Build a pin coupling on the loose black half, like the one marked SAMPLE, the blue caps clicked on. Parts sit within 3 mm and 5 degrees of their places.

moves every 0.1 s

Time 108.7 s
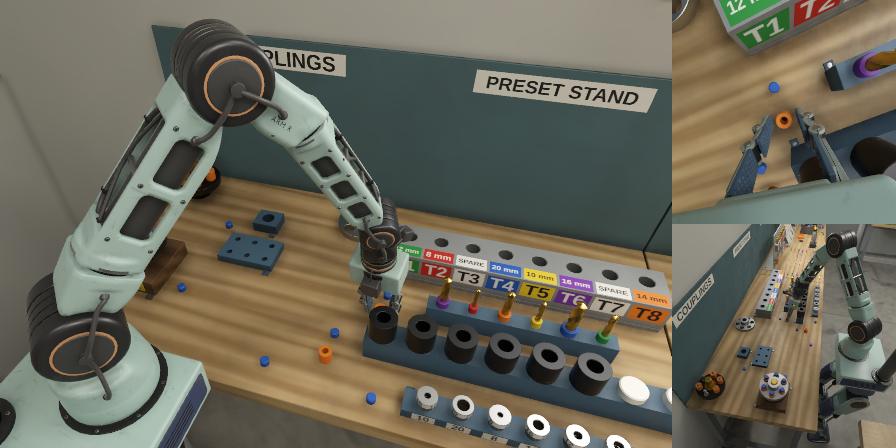C541 R521690403508598519591501459042e469550368

hold
hold
hold
hold
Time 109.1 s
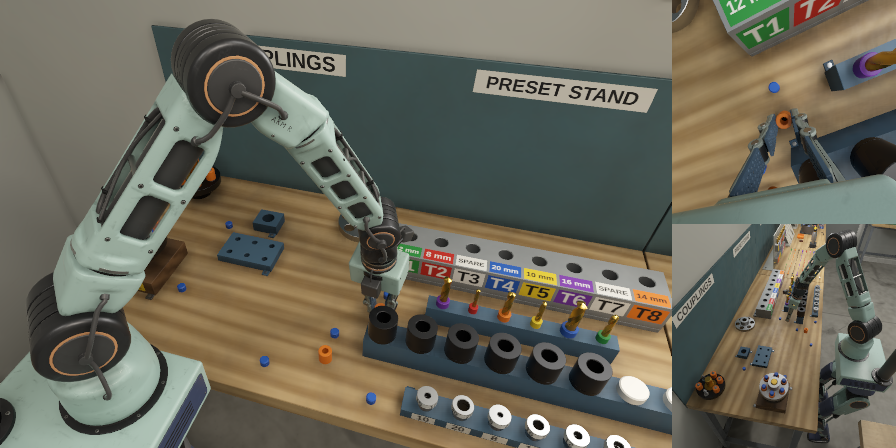C541 R521690403508598519591501459024e469550368

R499500501
R495496505
R490492511
R481489520
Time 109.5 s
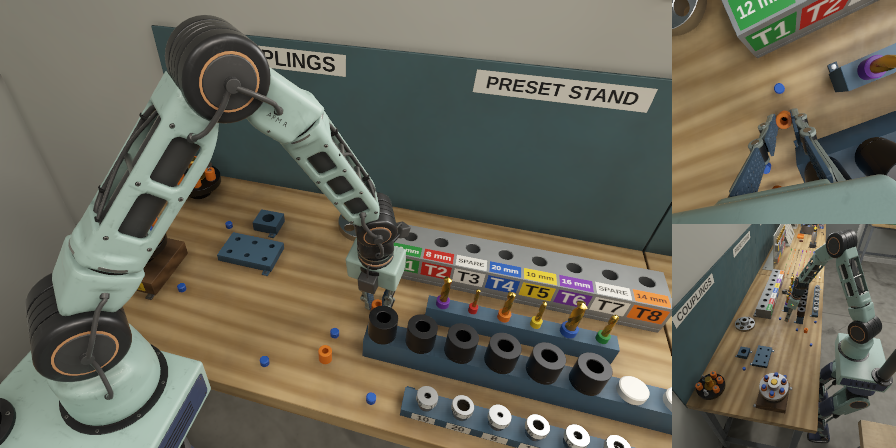C541 R519689405508598520591501459024e467549369

R473488529499499500500
R467488535
R465489538500499500500
R464490538500498500500
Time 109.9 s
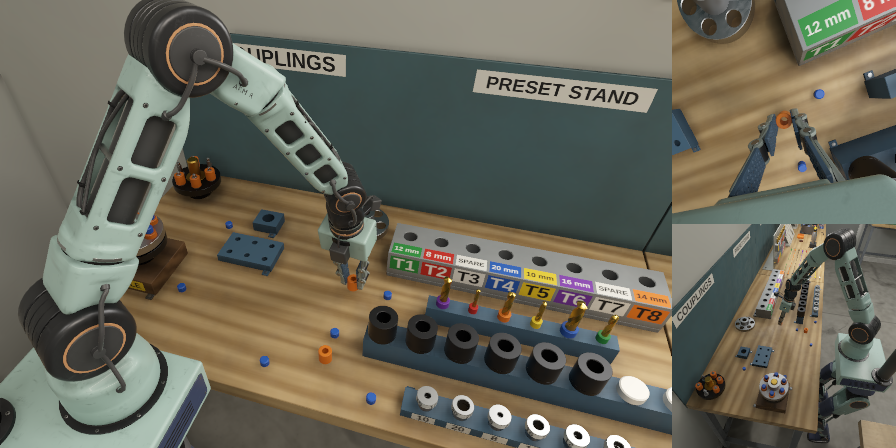C541 R505683420508598519592500460024e456545376

R464490538500498500500
R463490539500498501500
R464490539501498501500
R465490538501498500500
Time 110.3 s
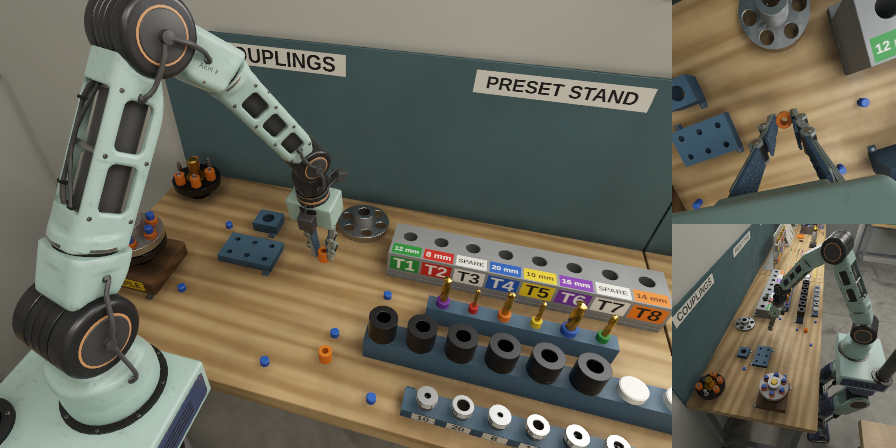C541 R489679436507598519593500462024e444543382

R464491538500498500500
R463491539500498500500
R463492539
R464492538501498500500
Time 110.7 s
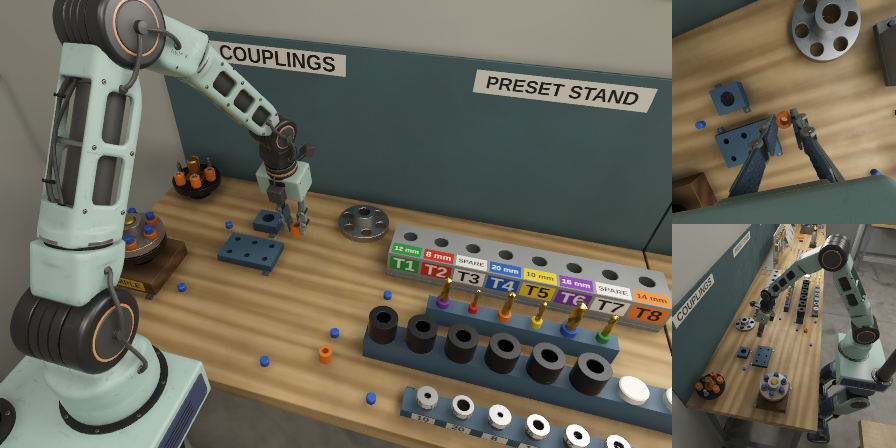C541 R473675453507598519594500465024e433544388

R464492538e477506514
R463492539501498501500
R463492539500498500500
R465493538500498500500
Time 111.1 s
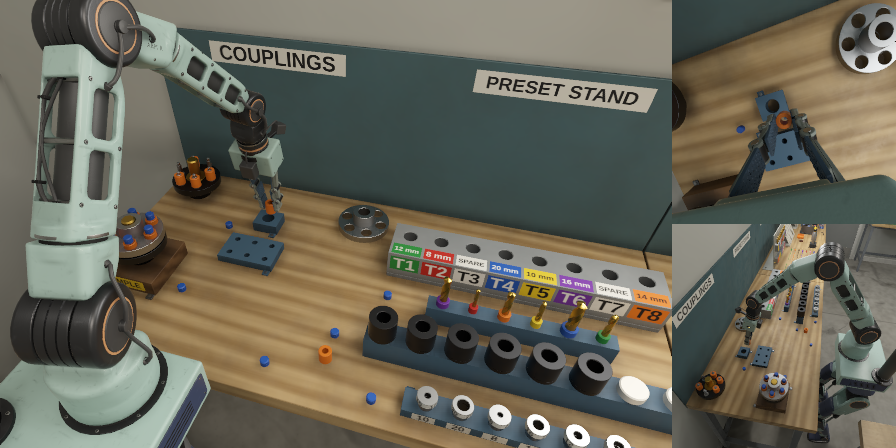C541 R456672470506598519595500468024e423547394

R464493539
R463493539501498501500
R463493539501498500500
R464493538501498500500
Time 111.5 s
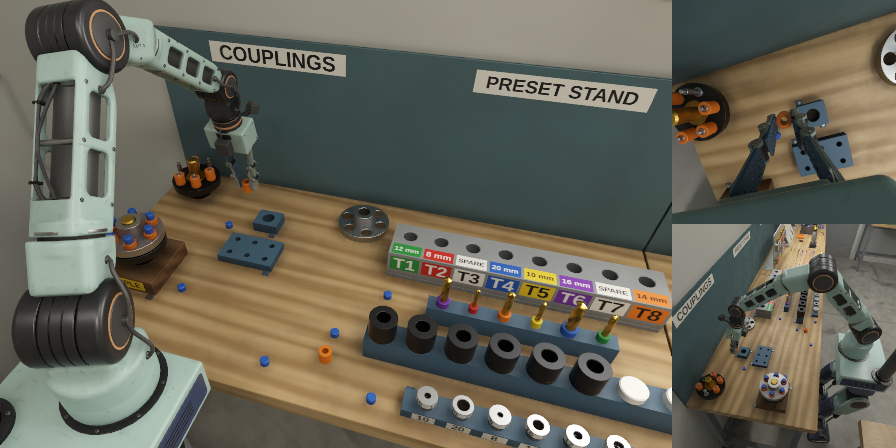C541 R440668487506598519595500470024e416553401

R464494539
R463494539500498500500
R464495539500498500500
R466496537501498501500
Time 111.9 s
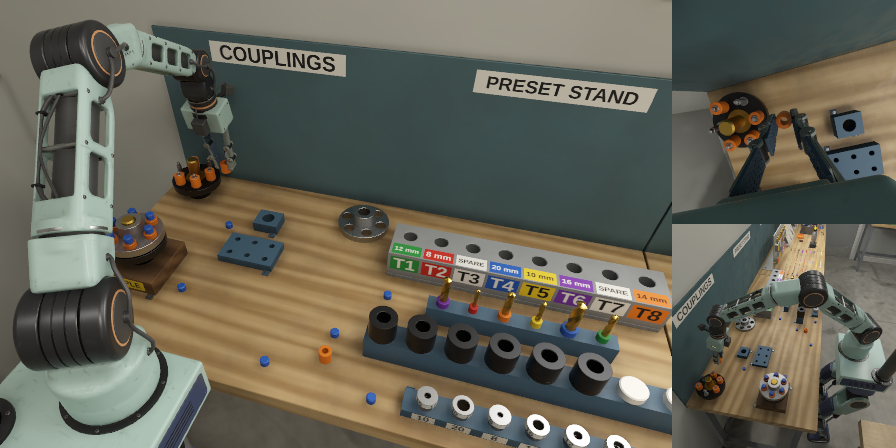C541 R424666504506598519596500472024e409564410

R468497534501498501500
R472498529501498500500
R478500524
R485501517
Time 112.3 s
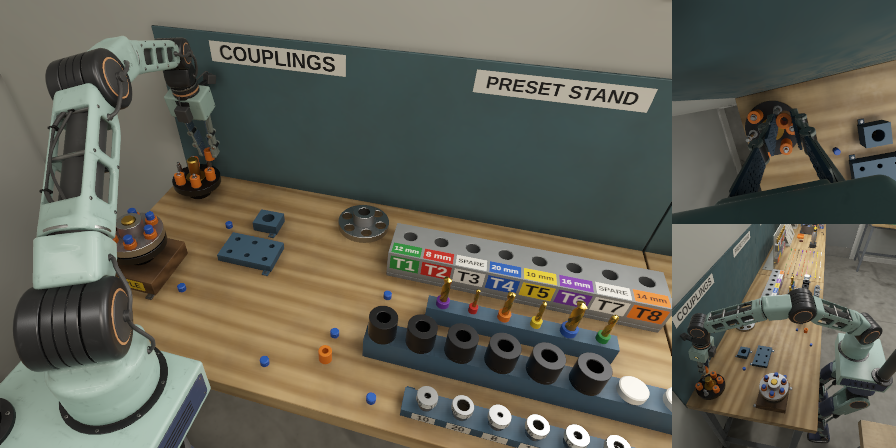C541 R411665517505598519597500475024e406577418

R492503510
R496502504
hold
hold
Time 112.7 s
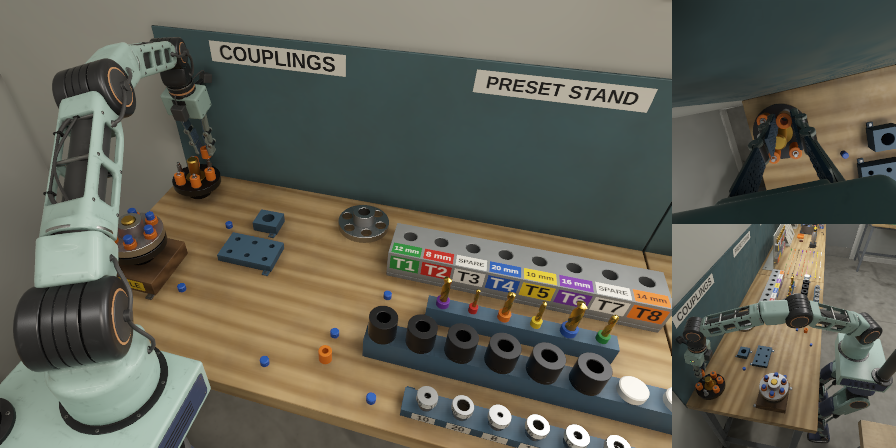C541 R409666519505598520597501475024e405580419

hold
hold
R501501501
R501503501
R501504501
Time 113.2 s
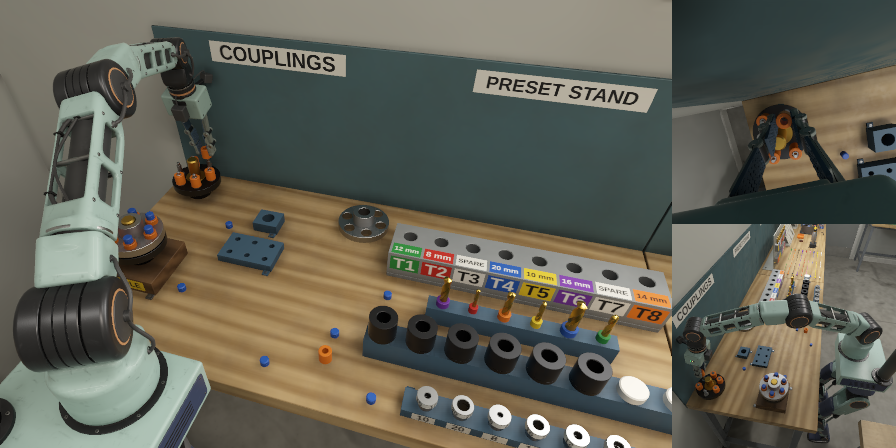C541 R409667520505598520597501475024e405580419

R500505500
R500505500
R500505500
R500505500
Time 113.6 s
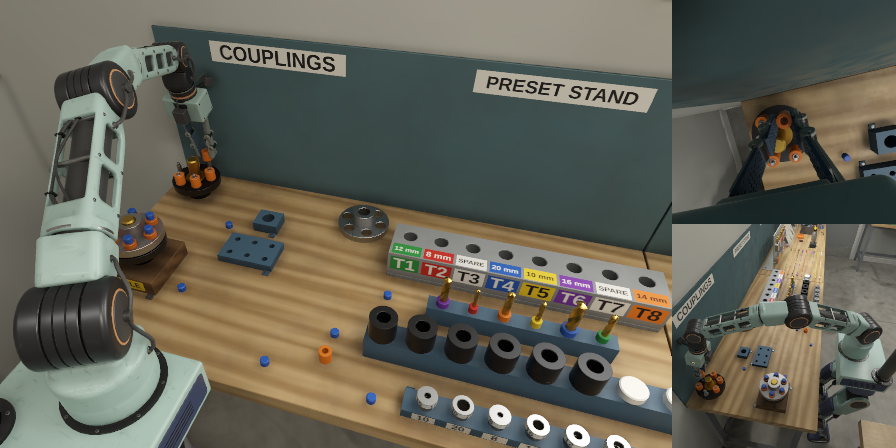C541 R409669520505598520597501475024e405581420

R500505500
R500505500
R500506500
R499508500
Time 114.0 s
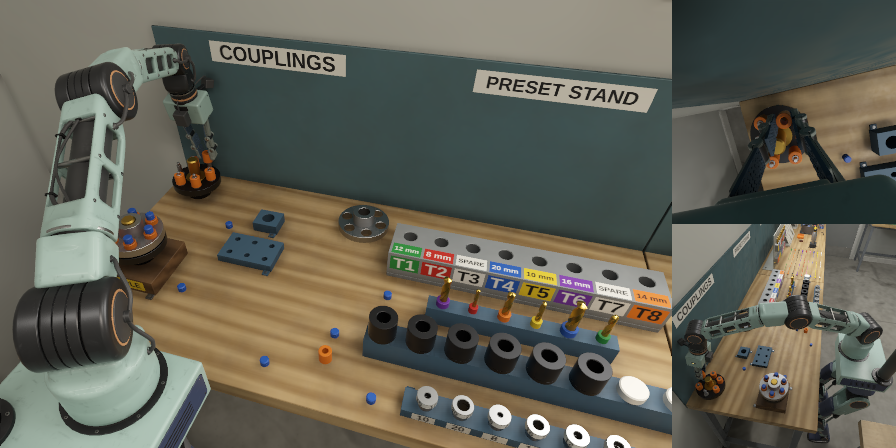C541 R409670519505598520597501475024e405582420

R499509501
R500505500
R500504500
R500505500
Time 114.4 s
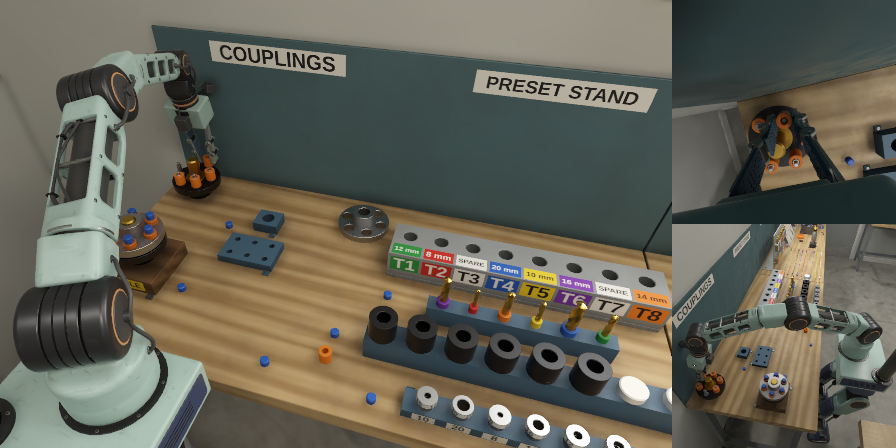C541 R409673520505598520597501475024e405583420

R500505500
R500505500
R499505501
R499505501
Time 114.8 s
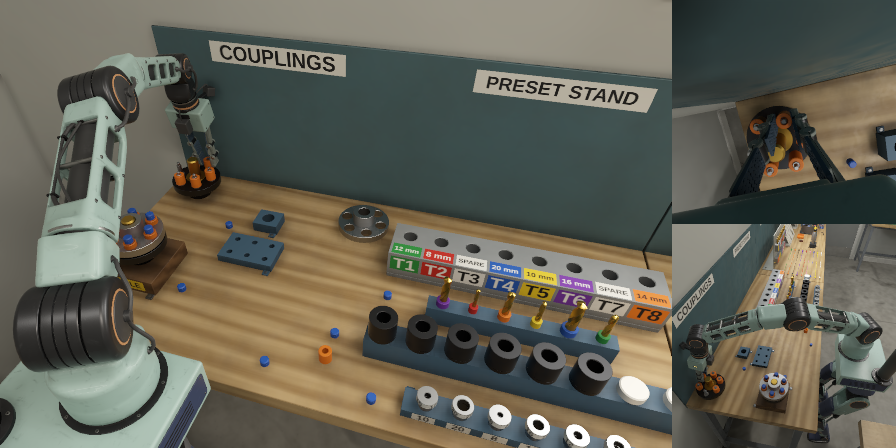C541 R409675520505598520597500475024e405584421

R499505501
hold
hold
R499501501500500500510
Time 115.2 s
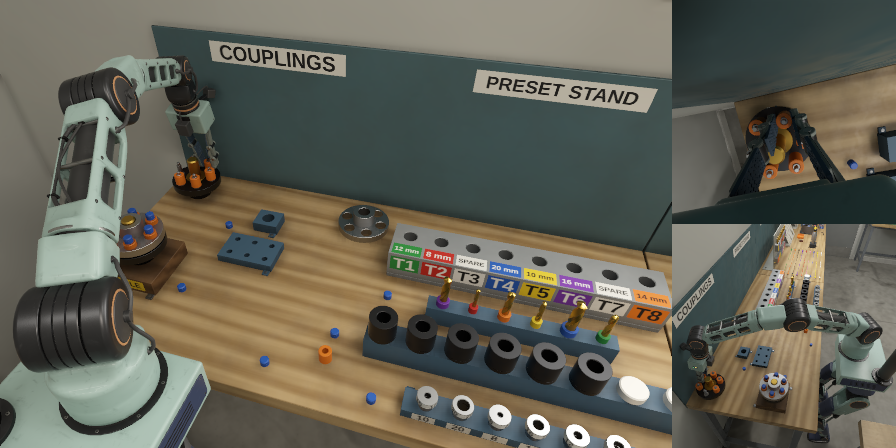C541 R409676520505598520597500475024e405584421

hold
hold
hold
R500499500
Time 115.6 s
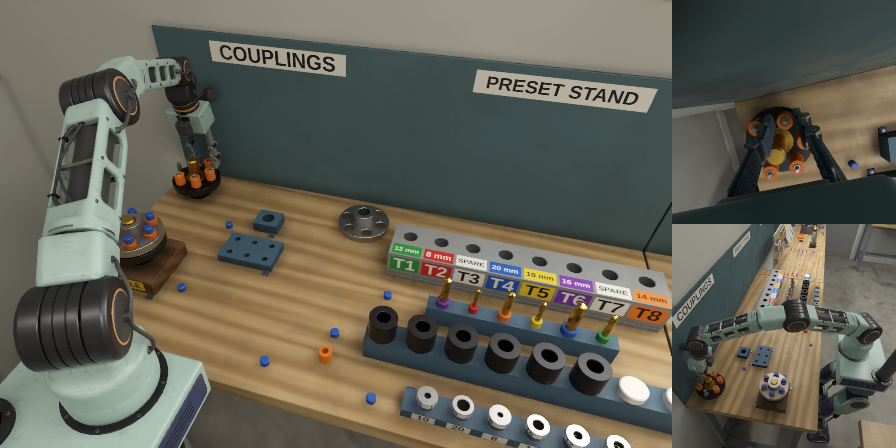C541 R409677520505598519597500475034e405585421

R500492500
R500482499
R501470498500499500500
R503465494499498500500
